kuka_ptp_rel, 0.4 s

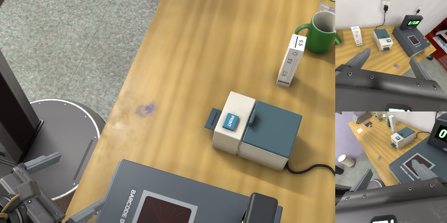R joints 45 74 -22 109 -65 27 -111, 500 -363 271, 37 76 -54, 89 -46 -4, 110. L joints 88 51 -61 139 -65 -21 -42, 509 145 328, 62 -60 -51, -63 -77 13, 110. Torso joints 819. Camera 746 -569 997, -16 47 -87, 95 31 -1

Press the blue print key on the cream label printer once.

R: PTP_REL {A1 1.17, A2 -1.71, A3 -0.39, A4 1.63, A5 -0.33, A6 -3.47, A7 2.91}
R: GRIP(79.0)
L: PTP_REL {A1 -0.12, A2 0.03, A3 0.02, A4 -0.14, A5 0.10, A6 0.03, A7 -0.22}
